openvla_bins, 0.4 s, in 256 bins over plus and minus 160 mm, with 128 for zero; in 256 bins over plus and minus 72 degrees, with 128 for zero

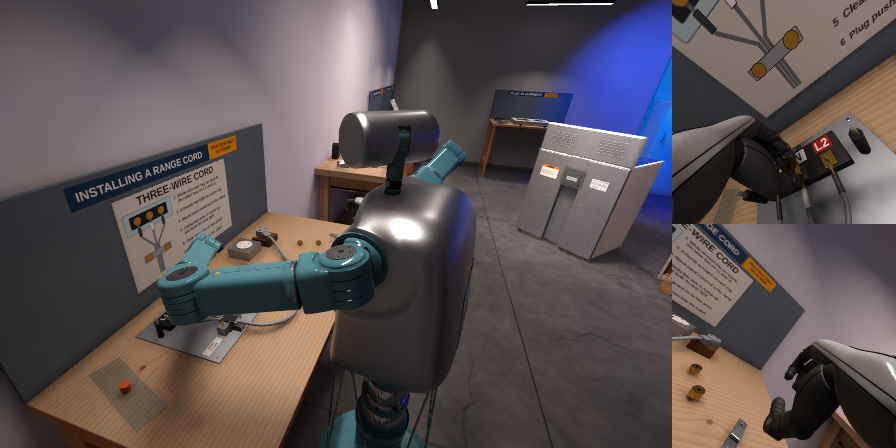R 57 -37 1406, -61 54 58, -58 -80 14, 18, tips 17 23 106, 17 70 108, 6 44 75. L -468 225 978, -4 90 44, 100 7 -6, 16, tips 15 -30 125, 24 -61 126, 6 -60 125. Base. Camera 723, 4 -89 -45

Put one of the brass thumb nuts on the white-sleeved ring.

128 128 128 128 128 128 49 128 128 128 128 128 128 128 128 128 127 133 129 128 138 133 2 128 128 128 128 128 128 128 128 128 128 128 128
